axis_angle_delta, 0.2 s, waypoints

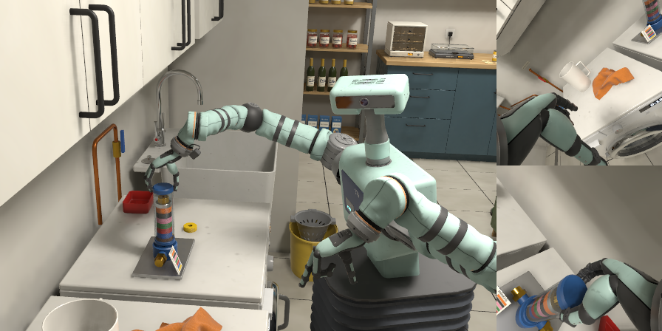R 636 -125 229, -1 0 -100, 99 -14 -1, 51, tips 12 8 104, 20 72 105, 5 71 105. L 337 448 267, 0 0 -100, -100 0 0, 61, tips 13 10 103, 13 -89 104, 5 -37 63. Base. Camera 642 1286 832, -16 -92 -36, -99 16 2

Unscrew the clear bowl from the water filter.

right position: 0.0 0.1 0.0; rotation: 0.00 -0.02 1.00 27.0; gripper: 3.6; thumb: 0.2 2.0 -0.3; index: -0.1 -1.3 -0.1; middle: 0.0 -1.2 -0.2
left position: 0.0 0.0 0.0; gripper: 6.1; thumb: 0.0 0.0 0.0; index: 0.0 0.0 0.0; middle: 0.0 0.0 0.0
base: 0.0 0.0 0.0
